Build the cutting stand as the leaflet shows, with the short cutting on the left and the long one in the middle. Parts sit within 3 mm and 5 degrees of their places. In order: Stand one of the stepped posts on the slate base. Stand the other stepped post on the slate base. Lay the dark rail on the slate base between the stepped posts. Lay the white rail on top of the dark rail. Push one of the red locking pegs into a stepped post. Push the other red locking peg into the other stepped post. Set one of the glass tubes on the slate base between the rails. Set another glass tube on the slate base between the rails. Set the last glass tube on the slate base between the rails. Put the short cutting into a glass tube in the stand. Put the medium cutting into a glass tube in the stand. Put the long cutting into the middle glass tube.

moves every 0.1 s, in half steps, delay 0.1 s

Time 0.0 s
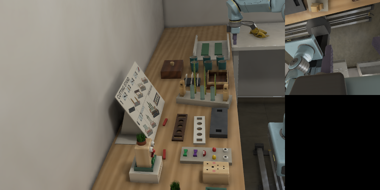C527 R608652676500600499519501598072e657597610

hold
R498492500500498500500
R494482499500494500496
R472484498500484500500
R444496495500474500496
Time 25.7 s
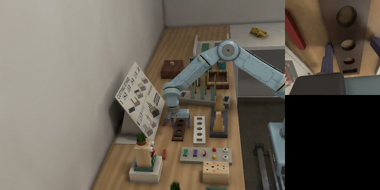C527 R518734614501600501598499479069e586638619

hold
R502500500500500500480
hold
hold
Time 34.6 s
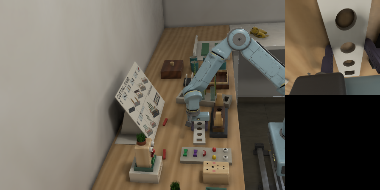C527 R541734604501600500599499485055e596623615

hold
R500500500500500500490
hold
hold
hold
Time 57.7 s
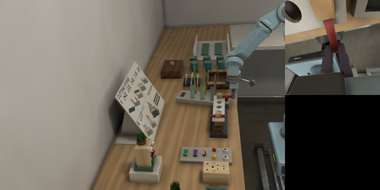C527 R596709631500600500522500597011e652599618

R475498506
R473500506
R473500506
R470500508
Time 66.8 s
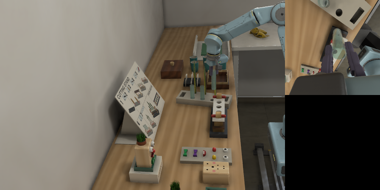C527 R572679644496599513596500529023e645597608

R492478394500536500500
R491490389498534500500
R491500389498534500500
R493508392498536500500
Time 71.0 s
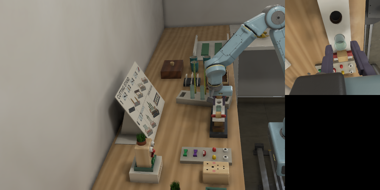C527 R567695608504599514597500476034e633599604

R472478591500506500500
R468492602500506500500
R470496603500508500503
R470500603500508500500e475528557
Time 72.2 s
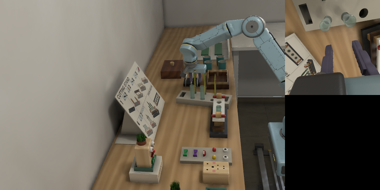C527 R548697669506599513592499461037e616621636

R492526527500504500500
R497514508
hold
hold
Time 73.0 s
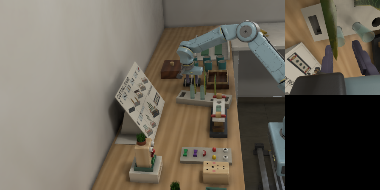C527 R546704675506599513591499460037e614625640

R502542498
R502534498
R502522498
hold
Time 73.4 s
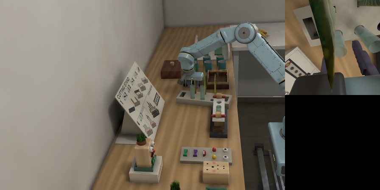C527 R547711675506599513591499460037e613627641

R500504500
R500500500500500500480
hold
R500500500
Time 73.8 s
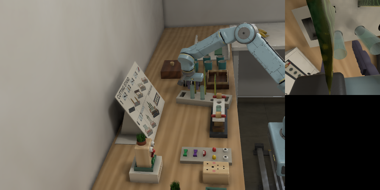C527 R547712675506599513591499460029e613627641

hold
hold
hold
hold
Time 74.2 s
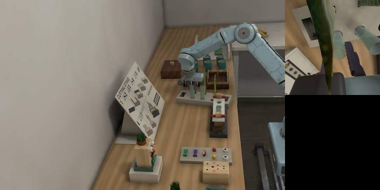C527 R547712675506599513591499460023e613627641

R500500500500500500490
hold
hold
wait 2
R500486500
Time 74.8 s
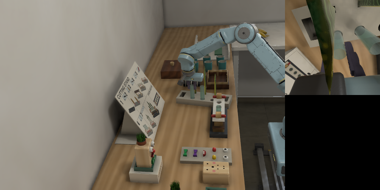C527 R547712675506599513591499460023e613627641

R500470500
R500452498
R503444492
R513442468500502500500e524464473
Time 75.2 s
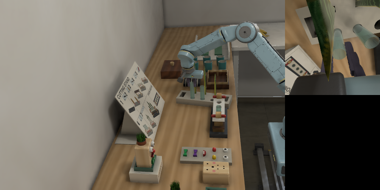C527 R547704674506599513591500460023e615623638

R525446441500506500500e534452463
R535452420500506500500e540444450
R538460411500506500500e541444442
R539466407500508500500e540448439
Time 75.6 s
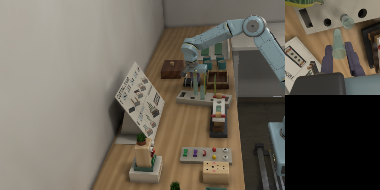C527 R552693661506599513590500456023e623612628

R541468403500508500500e540452437
R541470403500506500500
R541472403498506500500
R539476403498506500500
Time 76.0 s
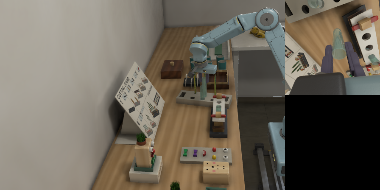C527 R562686640507599513588501452023e632602613

R541480405500508498500
R538490409500506498500
R535500420498506500500
R522512451
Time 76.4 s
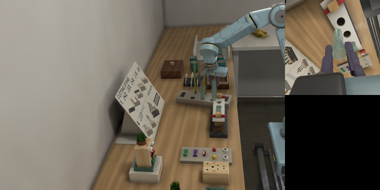C527 R570683620508599513585500447023e640596600

R510520477500502500500
R501516494
hold
hold
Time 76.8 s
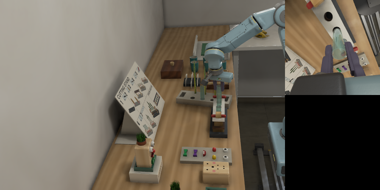C527 R572686615508599513584500446023e640596599

hold
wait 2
R498506502
R498514502
R498520502
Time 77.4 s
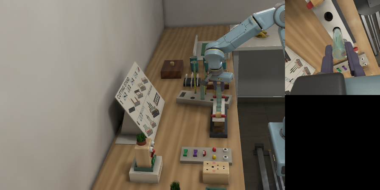C527 R572687615508599513584500446023e639597600

R500524502
R500532500e489506521
R500536500
R500538502
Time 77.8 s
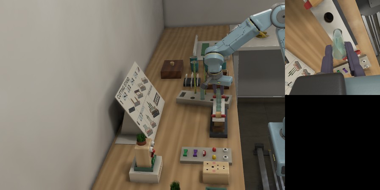C527 R572693615508599513584500446023e636598604

R500538500
R500542500
R500548502
R500546500
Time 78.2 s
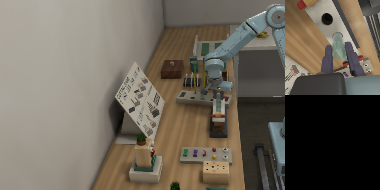C527 R572700615508599513584500446023e632600607

R500542500
R500536502
R500528502
R500518500
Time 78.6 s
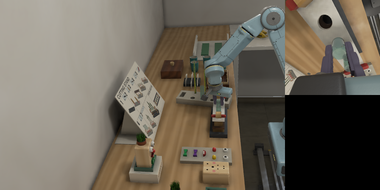C527 R572707615508599513584500446023e629602609

hold
hold
R500508500
R500502500500500500510
hold
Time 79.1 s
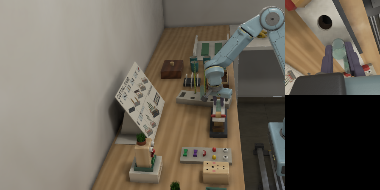C527 R572707615508599513584500446025e629602609

R500500500
hold
hold
hold
R498496502
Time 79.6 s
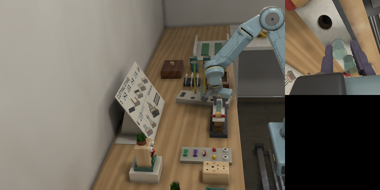C527 R572707615508599513584500446033e629602609

R495490503
R498470502
R499450504
R494440525500496500500
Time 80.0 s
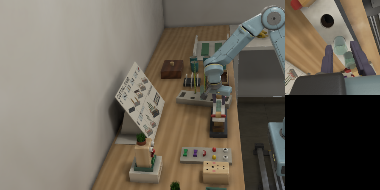C527 R572701616508599513584500446033e632600606

R487446555500494500500e521498511
R481466582498494500500
R478484600498492500503
R475498607500492500500
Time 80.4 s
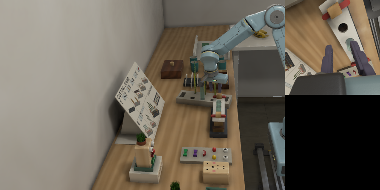C527 R568692632508599512587499451033e634601612

R477506610502492500500
R477512608500492500500
R476516604500492500500e478538565
R479522598500494500500e478542565
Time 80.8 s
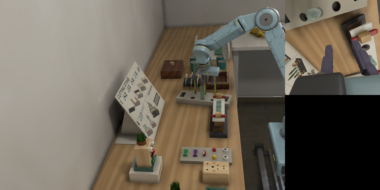C527 R562694656507599512590499456036e629608625

R480530588502494500500e477542557
R487534559502496500500
R494530527500498500500
R499516508
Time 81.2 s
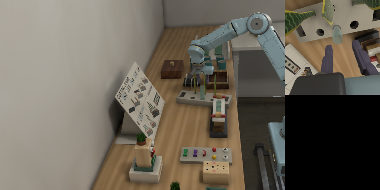C527 R560701669507599512591499459036e625615635

hold
hold
hold
hold
R498514498502498500500
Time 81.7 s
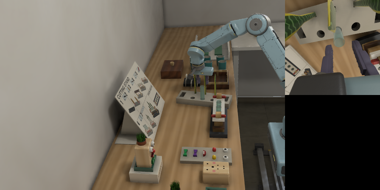C527 R560702669507599512591499459036e625616635

R498528498
R500536498
R502538500
R502530500
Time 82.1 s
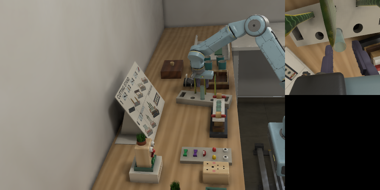C527 R559709669506599513592499460036e623618636

R502522500
R502510498
hold
hold
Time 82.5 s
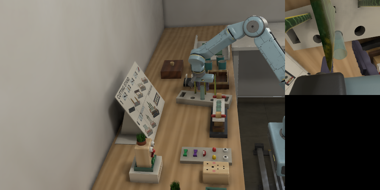C527 R560712669507599513592499460036e622618637

R500500500500500502480
hold
hold
hold
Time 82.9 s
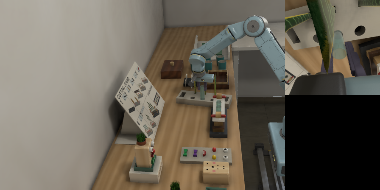C527 R560712669506599513592500460024e623618637

hold
hold
R500500500500500500490
hold
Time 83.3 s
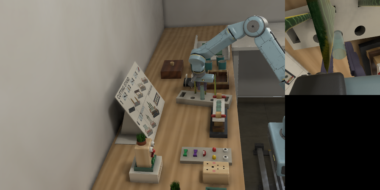C527 R560712669506599513592500460023e623618637

hold
hold
hold
R500486500
R500468500
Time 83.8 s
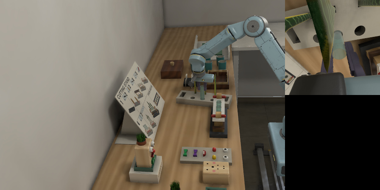C527 R560711669506599513592500460023e623618637

R500448498500498500500
R501434492500494500500e521476483
R509424471500484500500
R518420450500476500500
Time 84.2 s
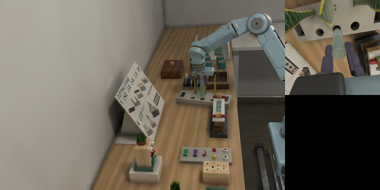C527 R561697666505599513594500465023e628612632

R524426427500474498500
R527434415500472498500
R528444409500472500500
R531452406500472500500
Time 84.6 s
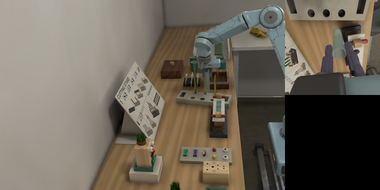C527 R566682649502599515599500485023e637601616

R533464402498472500500e548466425
R531478402498472500500e544474428
R526508421500476500500
R519536442500480498500
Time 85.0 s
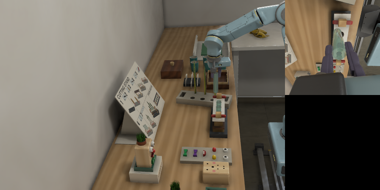C527 R573678629499599515600500505023e646595601

R509544471498486498500
R502538488498490500500
R500520498
R500506500
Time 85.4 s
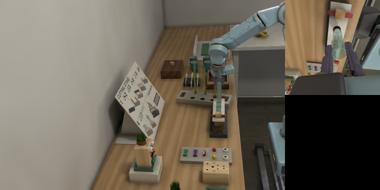C527 R574686625498599514599500513023e645596602

hold
hold
R500506502502500500500
R499514504
R500520502500502500500
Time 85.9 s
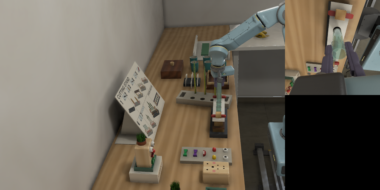C527 R574687625498599515599500513023e645596602

R500524500
R500530500
R500536502
R500538502
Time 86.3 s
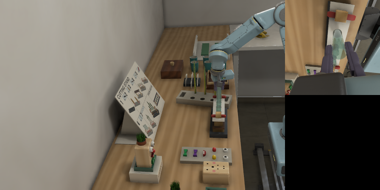C527 R574694625498599514599500512023e642597606

R500540500
R500546502
R500548502
R500546502
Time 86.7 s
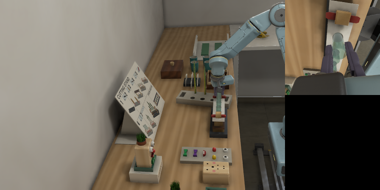C527 R574701625499599515599500512023e638599610

R500544502
R500538502500500502500
R500530502
R500520502e494506515
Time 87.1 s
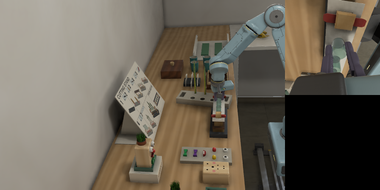C527 R574707625498599515599500513023e635601612

hold
hold
R500508502
R498502500500500500510
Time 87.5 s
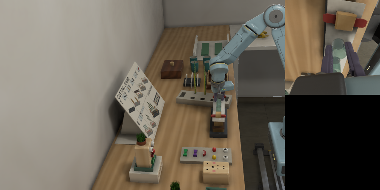C527 R574707625498599515599500512023e635601613

hold
hold
hold
hold
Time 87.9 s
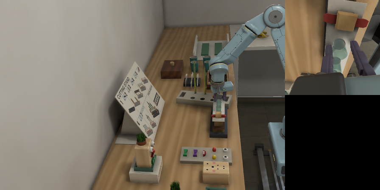C527 R574707625498599515599500512033e635601613

R500498500
hold
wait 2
R498498502
R496492501
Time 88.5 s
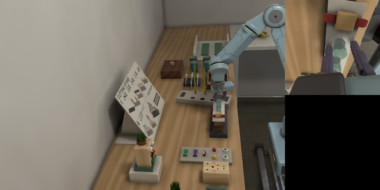C527 R574707625498599515599500513033e635601613

R498472500
R500454500500496500500
R504448515498484498500
R505452533496472497503
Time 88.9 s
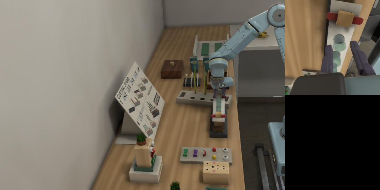C527 R574698626498599514598499518033e640599609

R507460548494466497500
R508468556495464495503e522502526
R509476560497462495500e519506533
R511478562496462497500
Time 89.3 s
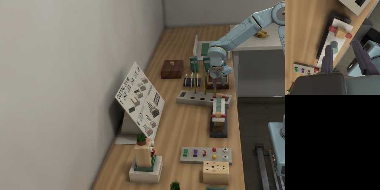C527 R575691638497599510590498543037e645599614

R511480560496464497500
R509482562497464495503
R509482562497462495500
R510484564497462495500
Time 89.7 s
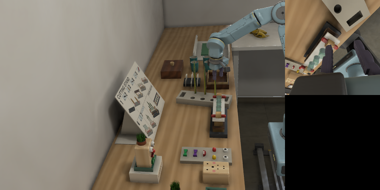C527 R577686652498600506575498567040e648601621

R510488564497464495500
R508490564494464497503e510524550
R510496564494464497500e510528554
R511504560496466497500e506528550
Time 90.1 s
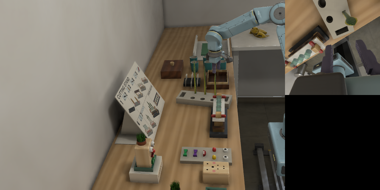C527 R579684666499600502554499584043e650606632

R506514539498474498500
R503520521500482498500
R501514506500492498500
R500506500
